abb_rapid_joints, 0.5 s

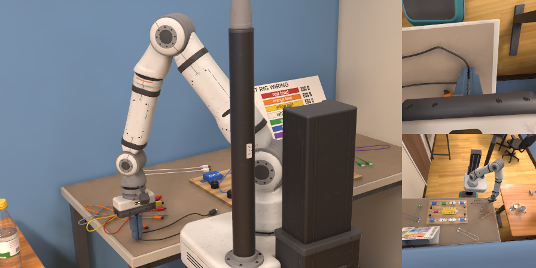R joints -46 30 134 -1 16 43, 321 267 843, 0 0 -100, -8 100 -1, 3. Torso joints 514. Base. Camera -1044 737 1576, 85 -43 -29, -46 -89 -3
MoveAbsJ [-45.8,30.2,133.6,-1.4,16.2,42.7], vmax, fine, tool0;
g_MoveTo 2.6;
Set_torso [513.8];
Set_base [0.0,0.0,0.0];

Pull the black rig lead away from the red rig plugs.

MoveAbsJ [-45.7,30.1,133.7,-1.2,16.1,42.5], vmax, fine, tool0;
g_MoveTo 13.6;
